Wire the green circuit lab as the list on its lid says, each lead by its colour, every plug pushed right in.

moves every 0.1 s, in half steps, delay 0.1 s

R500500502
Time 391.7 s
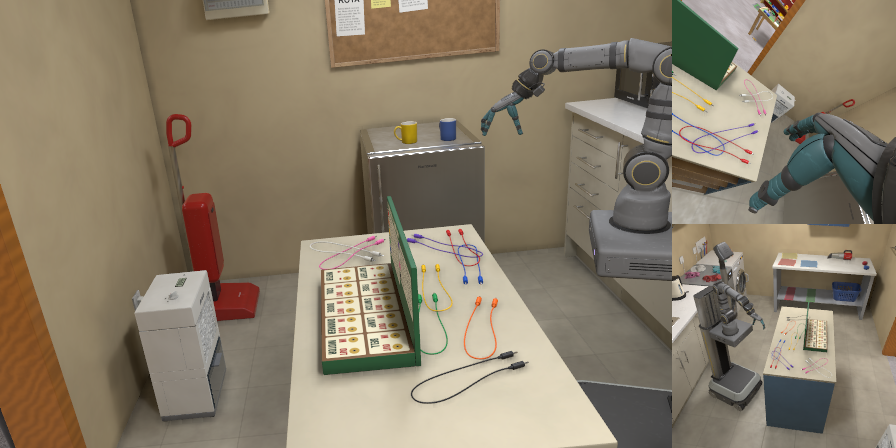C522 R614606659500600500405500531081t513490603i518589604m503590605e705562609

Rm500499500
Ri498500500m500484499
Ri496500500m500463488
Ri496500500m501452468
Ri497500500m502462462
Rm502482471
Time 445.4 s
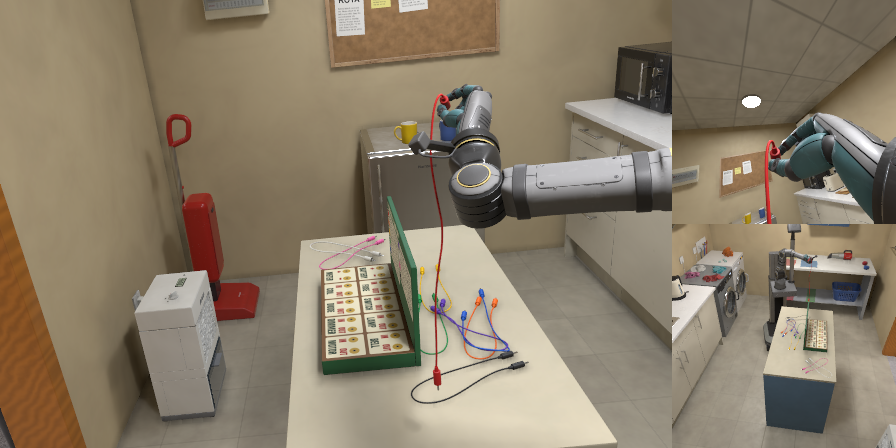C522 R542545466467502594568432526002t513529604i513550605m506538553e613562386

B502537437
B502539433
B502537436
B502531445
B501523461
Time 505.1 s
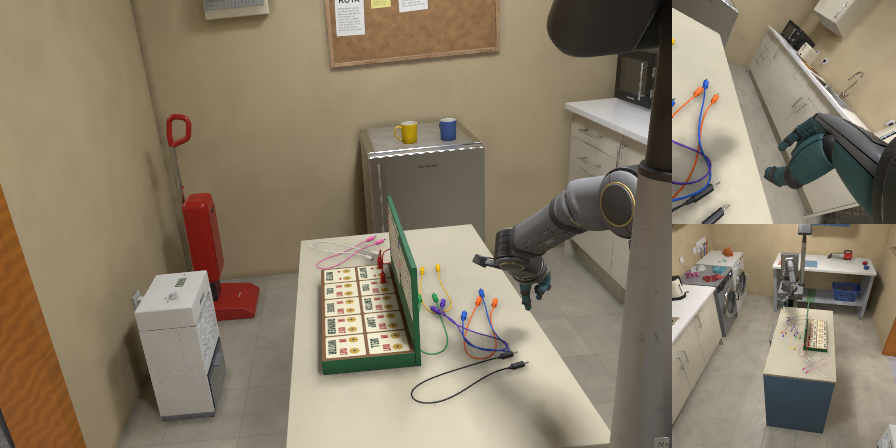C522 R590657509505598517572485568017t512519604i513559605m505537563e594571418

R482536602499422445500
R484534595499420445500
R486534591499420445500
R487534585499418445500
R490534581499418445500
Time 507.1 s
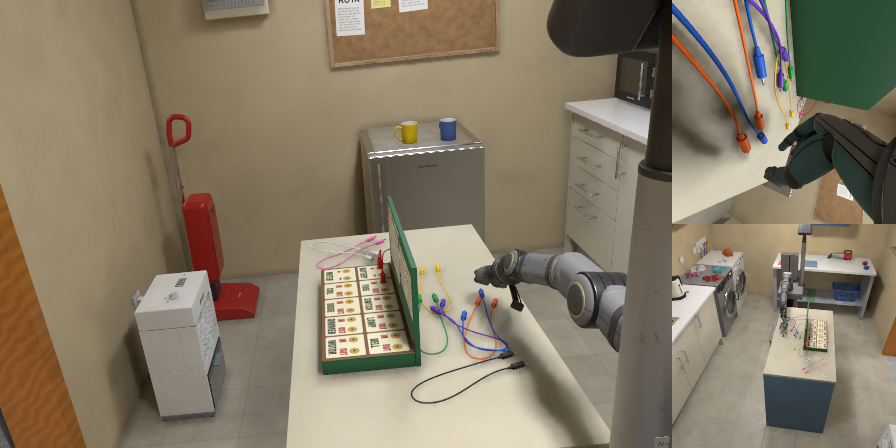C522 R586679567541565564416500554017t512519604i513559605m505537563e598625449

hold
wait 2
R501506496500496500500
R501514494500492500500
R502524488500482500500
R502534486500474500500
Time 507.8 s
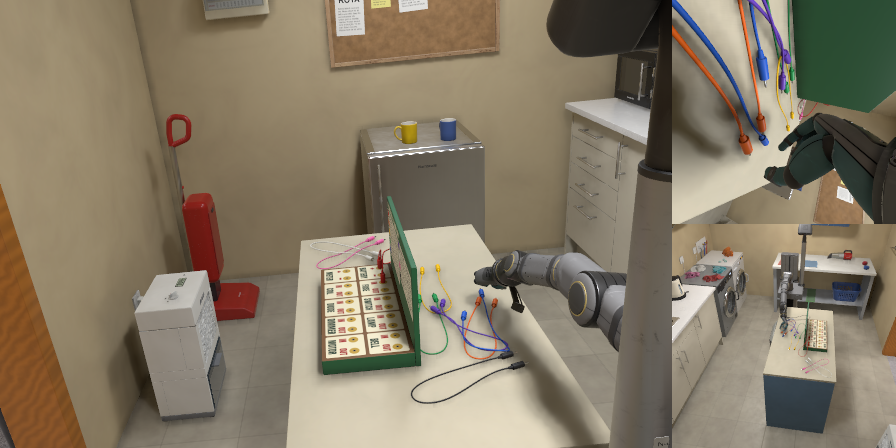C522 R585680566540565565414500552017t512519604i513559605m505537563e599625449

R501544484500472500500
R501550484502474502500
R502544488
R503534494
R502518498500496500500
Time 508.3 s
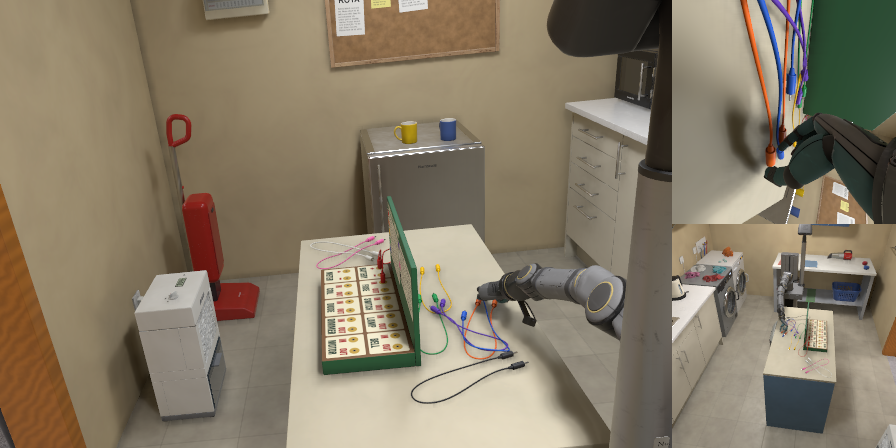C522 R585689564529564571407500538017t512519604i513559605m505537563e606630449

R500510498
hold
Rt501500500
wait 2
R500500500t501505500i500495500
hold
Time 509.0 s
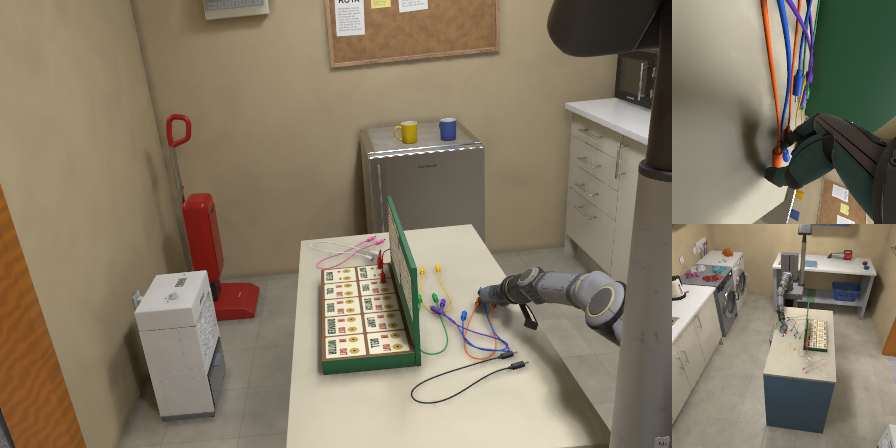C522 R585690564528564571407500537017t512519604i512560605m505537563e607633449

Ri501494500
Rt501505500i501494500
Rt501504500i501494500
Rt501504500i501493500
Rt500504500i501492499
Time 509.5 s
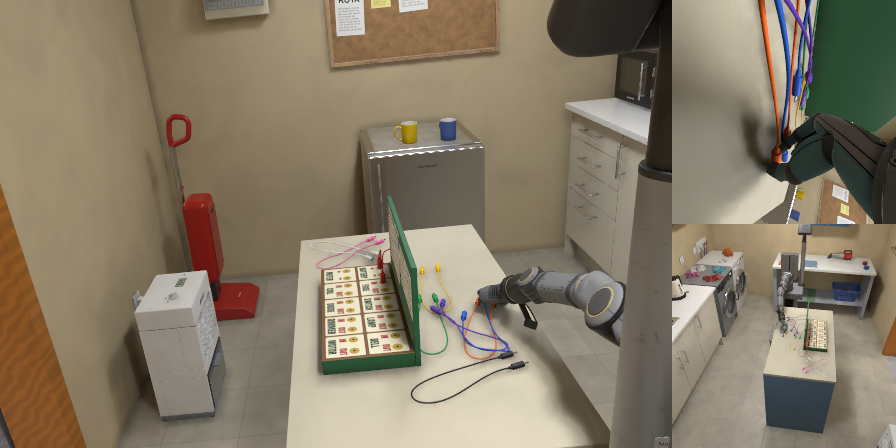C522 R585690564528564571407500537007t512526605i513554606m505537563e606633449

Rt500504500i501492499
Rt500505500i501492499
Rt501504499i501493498
Rt501510496i502488495m500500497
Rt502515494i503482492
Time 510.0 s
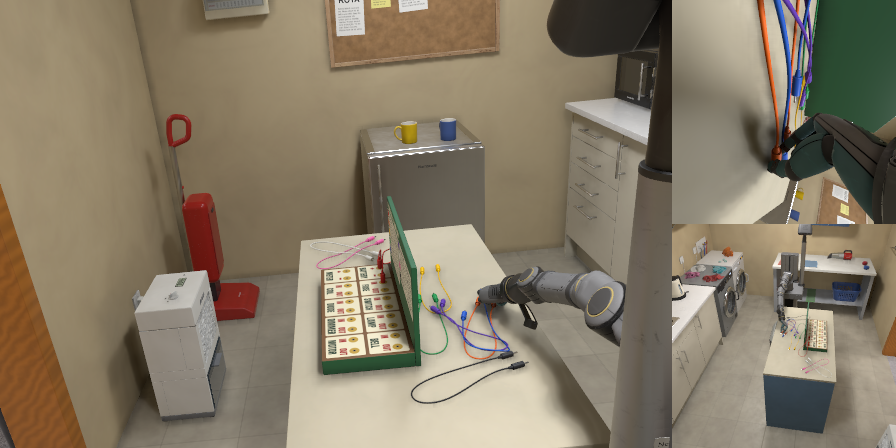C522 R585690564528564571407500537003t512528605i513550606m505537563e606633449

Rt502516494
Rm500500497
Ri503483493
Rm500500497
R502498498m500500497
R502484498500498500500
R502462498502498500500
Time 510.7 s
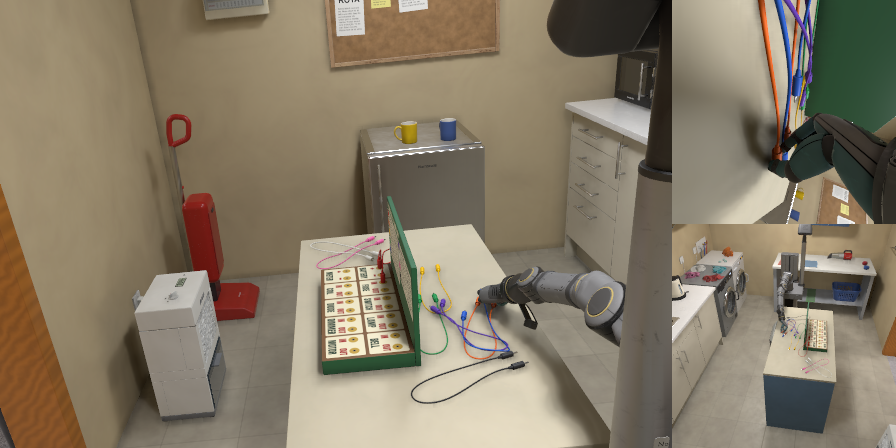C522 R585690564528564571407500537002t513529604i513549606m505537557e606633449

R498420502504502501500t501513496i502485495m500500498
R495380503506510503500t501508498i502490497m500500498
R491352505507520505500t500507498i501492497m500500498
R491336505509528508500
R489330506514536511500i501492497
